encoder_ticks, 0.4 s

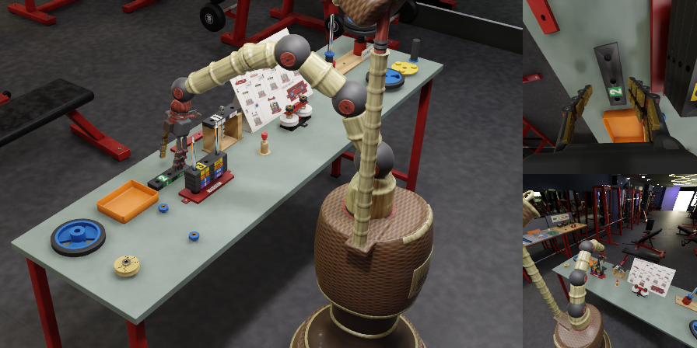R joints -15 24 21 78 8 46 -66, 708 212 75, 16 15 -98, -96 26 -12, 75. Torso joints 96. Base. Camera -687 1802 1463, 44 -69 -57, -84 -54 1
1878,2326,2284,2931,2144,2571,1299,75,96,0,0,2048

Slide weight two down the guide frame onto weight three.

1893,2394,2257,2863,2177,2693,1169,75,96,0,0,2048
